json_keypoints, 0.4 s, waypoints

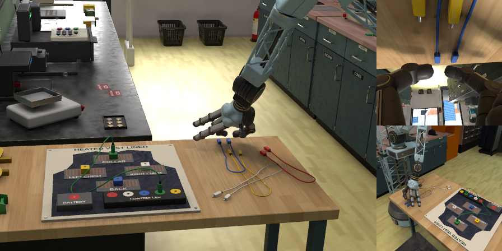R 600 -347 897, 3 -56 -83, 99 -8 9, 18, tips 0 -22 158, 30 124 157, 0 19 160, -30 123 158. Base. Camera 1180 1562 1701, -20 -91 -36, -98 20 4
{"arm": {"points": [597.1, -279.4, 996.6, 581.7, -345.1, 895.6, 619.1, -348.1, 898.8], "thumb": [0.0, -21.7, 158.0], "index": [30.3, 124.1, 157.2], "middle": [0.0, 19.1, 160.2], "ring": [-30.3, 123.5, 158.2]}, "base": [0.0, 0.0, 0.000]}

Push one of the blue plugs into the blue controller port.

{"arm": {"points": [595.1, -276.6, 972.9, 580.9, -342.7, 871.9, 618.7, -344.8, 875.2], "thumb": [0.0, -22.1, 158.4], "index": [30.3, 123.6, 158.0], "middle": [0.0, 19.3, 160.2], "ring": [-30.3, 125.6, 156.4]}}
